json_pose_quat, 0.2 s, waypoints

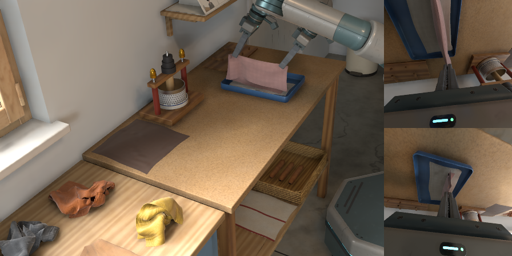R 514 113 125, 52 18 -83, -18 98 10, 2. L 713 145 152, 44 16 -89, -16 98 10, 2. Base. Camera -176 1784 990, 48 -69 -54, -84 -53 -7
{"right": {"position": [0.514, 0.113, 0.125], "rotation": [0.280, -0.070, 0.955, 0.075], "gripper": 0.002}, "left": {"position": [0.713, 0.145, 0.152], "rotation": [0.229, -0.068, 0.969, 0.065], "gripper": 0.002}, "base": [0.000, 0.000, 0.000]}

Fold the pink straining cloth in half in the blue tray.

{"right": {"position": [0.515, 0.116, 0.127], "rotation": [0.276, -0.072, 0.956, 0.062], "gripper": 0.000}, "left": {"position": [0.713, 0.147, 0.153], "rotation": [0.229, -0.068, 0.970, 0.056], "gripper": 0.000}}
